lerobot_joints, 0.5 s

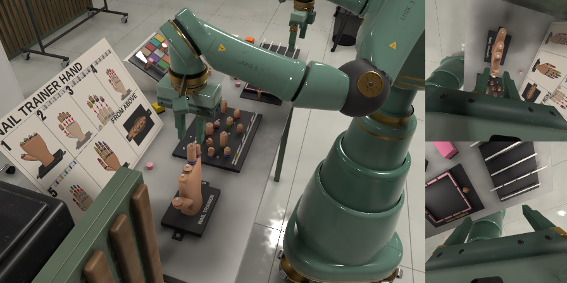R joints 6 -1 -9 100 48 -132 57, 366 -189 107, 0 0 -100, 0 -100 0, 110. L joints 7 47 17 88 94 -134 -44, 347 562 226, 0 0 -100, 99 17 0, 29. Torso joints 498. Base. Camera 46 1017 693, 36 -65 -67, -87 -49 1
{"right_j1.pos": 6.0, "right_j2.pos": -0.9, "right_j3.pos": -8.7, "right_j4.pos": 100.3, "right_j5.pos": 48.2, "right_j6.pos": -132.3, "right_j7.pos": 57.2, "right_grip.pos": 100, "left_j1.pos": 6.6, "left_j2.pos": 46.8, "left_j3.pos": 17.4, "left_j4.pos": 88.0, "left_j5.pos": 93.9, "left_j6.pos": -134.2, "left_j7.pos": -44.3, "left_grip.pos": 26, "t1.pos": 498.0, "forward.pos": 0.0, "left.pos": 0.0, "turn_left.pos": 0.0}

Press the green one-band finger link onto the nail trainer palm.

{"right_j1.pos": 6.0, "right_j2.pos": -0.9, "right_j3.pos": -8.7, "right_j4.pos": 100.3, "right_j5.pos": 48.2, "right_j6.pos": -132.2, "right_j7.pos": 57.2, "right_grip.pos": 100, "left_j1.pos": 6.4, "left_j2.pos": 46.1, "left_j3.pos": 11.2, "left_j4.pos": 96.6, "left_j5.pos": 98.3, "left_j6.pos": -137.0, "left_j7.pos": -35.5, "left_grip.pos": 26, "t1.pos": 498.1, "forward.pos": 0.1, "left.pos": -0.1, "turn_left.pos": 0.0}
